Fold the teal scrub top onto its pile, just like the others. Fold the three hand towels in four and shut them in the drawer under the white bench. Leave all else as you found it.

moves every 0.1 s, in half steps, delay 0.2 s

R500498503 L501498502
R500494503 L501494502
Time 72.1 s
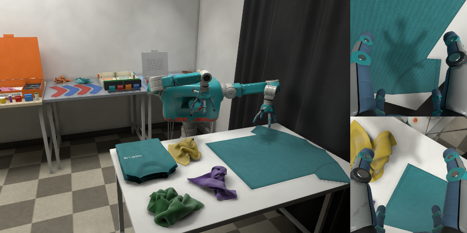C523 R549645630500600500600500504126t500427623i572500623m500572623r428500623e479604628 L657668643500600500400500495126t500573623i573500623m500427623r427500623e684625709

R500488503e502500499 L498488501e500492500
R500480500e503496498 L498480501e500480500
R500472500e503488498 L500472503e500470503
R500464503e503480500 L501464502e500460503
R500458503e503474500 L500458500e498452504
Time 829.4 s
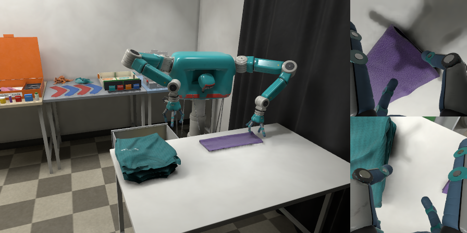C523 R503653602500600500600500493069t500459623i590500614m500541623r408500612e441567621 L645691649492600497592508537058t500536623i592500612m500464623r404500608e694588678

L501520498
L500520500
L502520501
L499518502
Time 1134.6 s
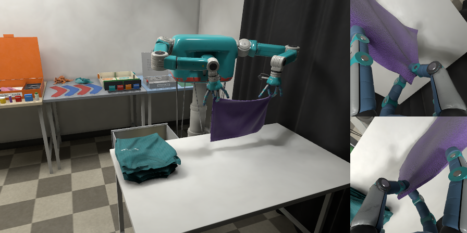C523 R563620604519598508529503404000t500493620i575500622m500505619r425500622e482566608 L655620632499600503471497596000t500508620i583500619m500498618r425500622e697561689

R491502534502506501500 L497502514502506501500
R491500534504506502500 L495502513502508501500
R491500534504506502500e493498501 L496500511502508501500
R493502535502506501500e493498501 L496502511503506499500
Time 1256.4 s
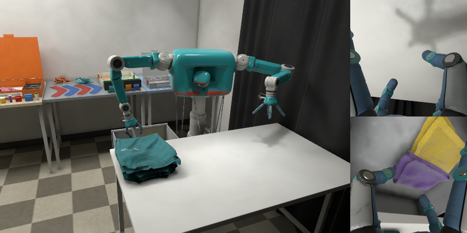C523 R437699653529595496595471513059t500464623i595500610m500536623r408500612e409577661 L657652630505599488524511596060t500537623i596500609m500463623r410500614e698595695

R492482521495512498500
R495488513
R494490511498506501500
R496492511497506499500
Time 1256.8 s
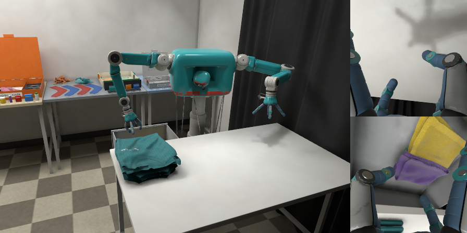C523 R435696657530595490595471507060t500463623i595500610m500536623r408500612e406574672 L657652630505599488524511596060t500537623i596500609m500463623r410500614e698595695

R496492515497506499500
R496490515496506500500
R495488513496506500500
R493490514497506499500
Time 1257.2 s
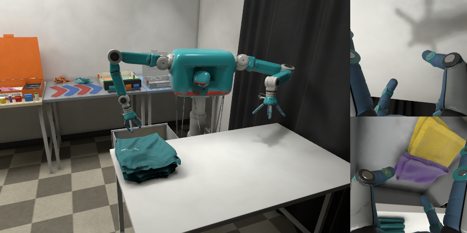C523 R435694659530595488595470504060t500463623i595500610m500537623r408500612e405573678 L657652630505599488524511596060t500537623i596500609m500463623r410500614e698595695

R493490514497506499500
R493490514496506500500
R494490516496506502500
R492490517498506501500
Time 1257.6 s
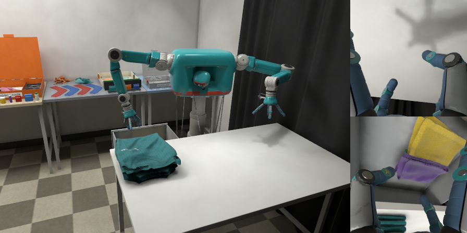C523 R433692662530594485595470500060t500463623i595500610m500537623r408500612e404572684 L657652630505599488524511596060t500537623i596500609m500463623r410500614e698595695

R492490517497508499500
R493492514
R497496508498502501500
hold
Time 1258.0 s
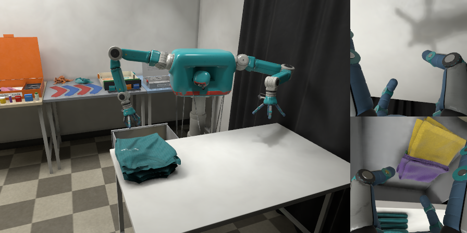C523 R432691666529594481595470496060t500463623i595500610m500537623r408500612e404570691 L657652630505599488524511596060t500537623i596500609m500463623r410500614e698595695

R500498500
hold
Rt500498500i501500499m500502500r497500497
Rt500489503i495500504m500511503r502500502
Rt500478503i487500510m500523503r511500507
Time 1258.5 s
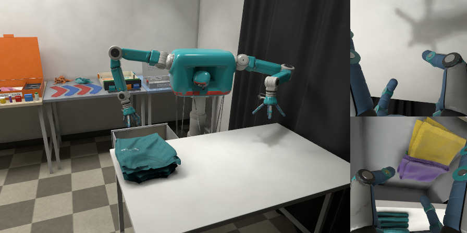C523 R432691666529594481595470496060t500463623i595500610m500537623r408500612e404571691 L657652630505599488524511596060t500537623i596500609m500463623r410500614e698595695

Rt500469500i481500512m500530500r517500510
Ri483500509m500527497r516500508
Rt500486497
Rt500492498m500508498r505500502
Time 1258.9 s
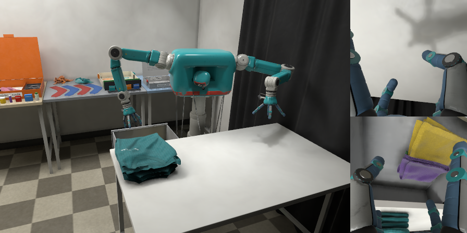C523 R432691666529594481595470496117t500434625i578500621m500565625r422500621e404571691 L657652630505599488524511596060t500537623i596500609m500463623r410500614e698595695

hold
Rt500498500
Rt500501500
Rt500501500
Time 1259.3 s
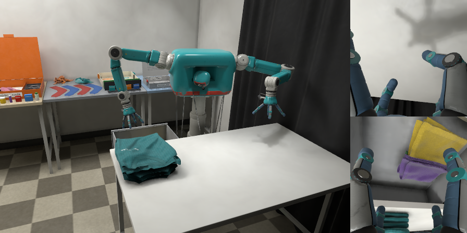C523 R432691666529594481595470496126t500426623i573500623m500573623r427500623e404571691 L657652630505599488524511596060t500537623i596500609m500463623r410500614e698595695

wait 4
Re499498494
hold
Re500500491
R500498500
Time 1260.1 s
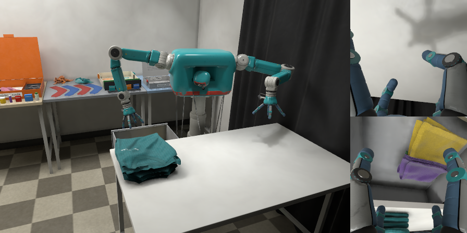C523 R432691666529594481595470496126t500427623i573500623m500573623r427500623e404570690 L657652630505599488524511596060t500537623i596500609m500463623r410500614e698595695

Re500500491
hold
Re500498491
Re501498487
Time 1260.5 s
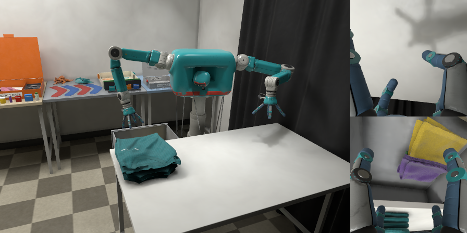C523 R432691666529594481595470496126t500427623i573500623m500573623r427500623e404570689 L657652630505599488524511596060t500537623i596500609m500463623r410500614e698595695

Re501498482
Re500498485
R500498500e499498483
Re501500482
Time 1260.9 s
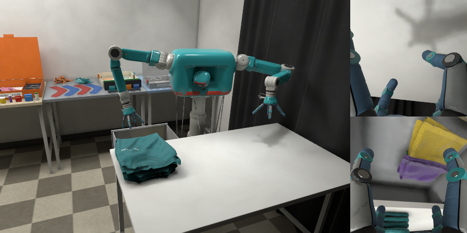C523 R432691666529594481595470496126t500427623i573500623m500573623r427500623e405570686 L657652630505599488524511596060t500537623i596500609m500463623r410500614e698595695

Re501500482 Le498502501
hold
Re499500487 Le498500501
R500498504t500509500i492500500m500491500r509500500
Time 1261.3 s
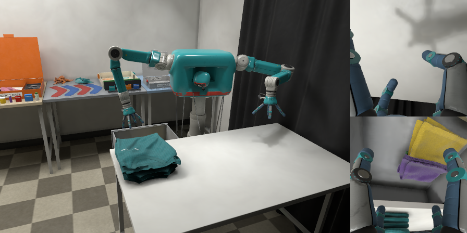C523 R432691666529594481595470496126t500427623i573500623m500573623r427500623e405569682 L657652630505599488524511596060t500537623i596500609m500463623r410500614e698596695

R497496508497502499500t500512500i488500500m500488500r512500500
R494496520497506499500t500511500i489500500m500489500r512500500
R490496528496506500500t500508499i491500499m500491499r505500499
R489496535496508500500t500505500i496500500m500497500r504500500
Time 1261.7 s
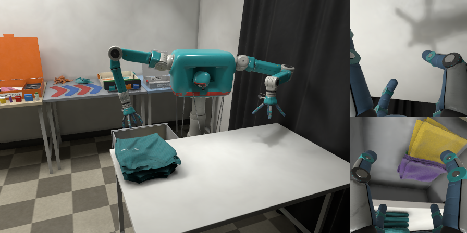C523 R431690668529594479595470495110t500438624i562500624m500562624r438500623e405569682 L657652630505599488524511596060t500537623i596500609m500463623r410500614e698596695

R487496541493510499500t500502500i500500499m500500499r501500500
R486496543493510499500t500501501i490500501m500490501r513500501
R487496545493510499500t500498500i499500500m500498500r502500500
R489496544492510497500t500504501i491500501m500491501r508500501
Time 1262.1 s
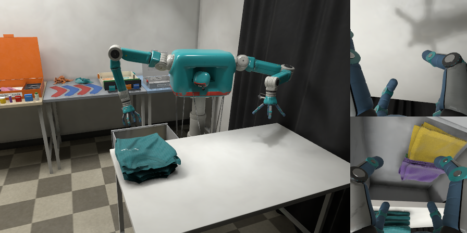C523 R429690675528592474595469491103t500442624i558500623m500559623r441500623e405569684 L657652630505599488524511596060t500537623i596500609m500463623r410500614e698596695

R489496544492512497500t500501499i503500499m500503499r496500499
R489498544493512499500e495514513
R489498546493512499500e495516519
R490498543492510497500r498500500e496516526
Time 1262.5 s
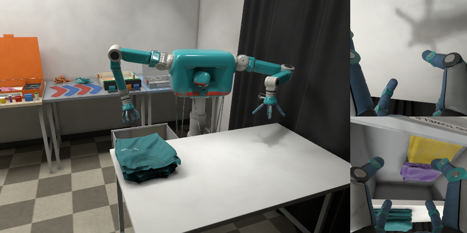C523 R426689685527590466593466484097t500444623i554500623m500554623r445500623e404571687 L657652630505599488524511596060t500537623i596500609m500463623r410500614e698595695

R490498548492512497500i501500500m500501500e497518528
R491498545492512497500t500510500i491500500m500491500r509500500
R491500545493512499500t500513500i487500500m500487500r512500500
R493502544491508500500i487500500r512500500
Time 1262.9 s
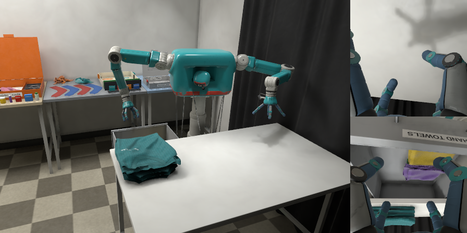C523 R424689693526588459591464479099t500444623i556500623m500556623r443500623e404575693 L657652630505599488524511596060t500537623i596500609m500463623r410500614e698595695

R496506545490506498500t500506500i495500500m500495500r505500500
R498510545492506497500t500503500i496500500m500496500r505500500
R499514542493504499500t500495500i499500500m500499500r501500500
R501518539493504499500t500502500i487500499m500486499r514500499
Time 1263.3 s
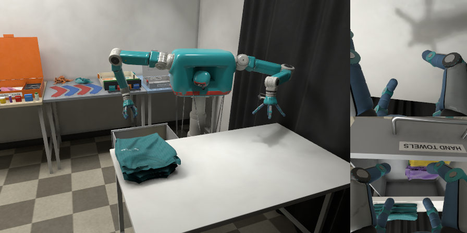C523 R422690703525584452589461476075t500456623i544500623m500545623r455500623e404580700 L657652630505599488524511596060t500537623i596500609m500463623r410500614e698595695

R504520540493504499500i498500500m500498500r502500500
R504522540493504499500t500509499i491500499m500491499r510500499
R505524537493504499500t500502500i504500500m500504500r496500500
R508528534492504497500
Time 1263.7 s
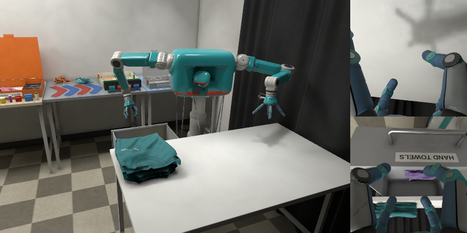C523 R423695711524581447588458476067t500457623i538500623m500538623r462500623e405588709 L657652630505599488524511596060t500537623i596500609m500463623r410500614e698595695

R511530530492506497500i505500501
R514534522493504499500t500505500i496500500m500496500r505500500
R517536514496504500500t500505500i495500500m500495500r505500500
R519538509497502499500t500505500i495500500
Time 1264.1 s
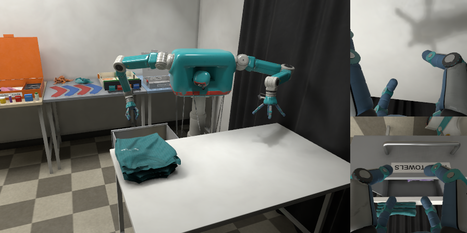C523 R424701718524578442586455475068t500459623i541500623m500540623r459500623e408597718 L657652630505599488524511596060t500537623i596500609m500463623r410500614e698595695

R518540507t500505500i495500500m500496500r505500500
R516540506t500505500i495500500m500496500
R516540506t500506498i491500498m500491498r509500498
R515538504t500502500i498500500m500498500r502500500
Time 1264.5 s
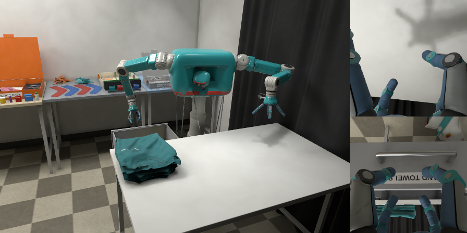C523 R429711720524576440585454475055t500467623i534500623m500534623r466500623e412605722 L657652630505599488524511596060t500537623i596500609m500463623r410500614e698595695

R512532503t500506498i492500498m500492498r509500498
R509526505t500499501i502500501m500502501r498500501
R506518504
R505510502
